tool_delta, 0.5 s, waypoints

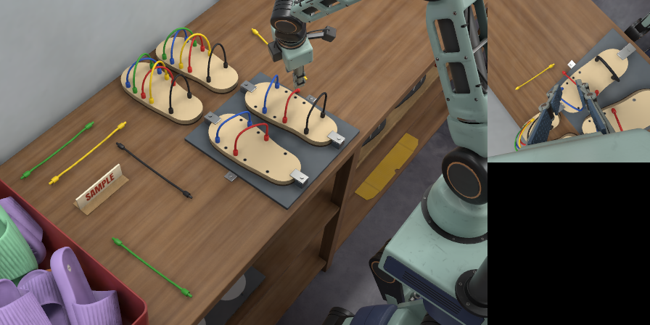R 126 1055 1050, 12 94 33, 37 26 -89, 36. Base. Camera 1191, 0 80 60, 100 0 0

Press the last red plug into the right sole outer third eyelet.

R524472535499494402500 B500500500
